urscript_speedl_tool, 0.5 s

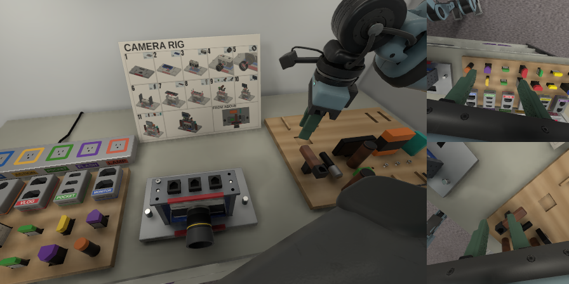R 209 276 305, -2 100 1, 35 0 94, 32. L -350 198 12, 0 100 0, -100 0 -3, 70. Base. Head -27 47. Camera 468, 0 73 69, 100 0 0

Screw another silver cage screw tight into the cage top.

speedl(in_tool([-0.222, 0.102, 0.020, 0.01, -0.01, -1.20]), a=5) # right
rq_move(181) # right
speedl(in_tool([0.000, 0.000, 0.000, 0.00, 0.00, 0.00]), a=5) # left
rq_move(93) # left
set_base([0.000, 0.000, 0.000])
set_head([0.00, 0.00])
